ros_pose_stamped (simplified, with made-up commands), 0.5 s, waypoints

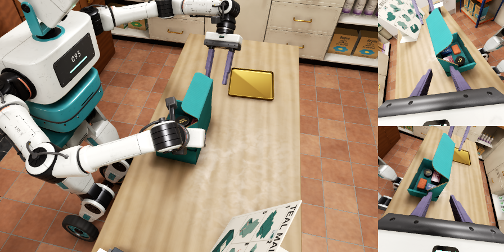R 595 -108 187, 0 66 -75, 98 16 14, 58. L 586 186 187, 4 -66 -75, -99 9 -13, 58. Base. Camera 793 -677 889, -23 64 -73, 94 34 -1
right_pose: {position: {x: 0.5952, y: -0.1078, z: 0.1868}, orientation: {x: -0.588, y: -0.726, z: -0.276, w: 0.224}}
right_gripper: {position: 0.0583}
left_pose: {position: {x: 0.5856, y: 0.1864, z: 0.1865}, orientation: {x: 0.613, y: -0.705, z: 0.283, w: 0.216}}
left_gripper: {position: 0.0576}
base: {forward: 0.0000, left: 0.0000, turn_left: 0.000}

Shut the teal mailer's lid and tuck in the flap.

right_pose: {position: {x: 0.5782, y: -0.0645, z: 0.1855}, orientation: {x: -0.516, y: -0.787, z: -0.253, w: 0.227}}
left_pose: {position: {x: 0.5716, y: 0.1428, z: 0.1855}, orientation: {x: 0.542, y: -0.767, z: 0.260, w: 0.222}}
left_gripper: {position: 0.0575}
base: {forward: -0.0001, left: 0.0000, turn_left: 0.000}
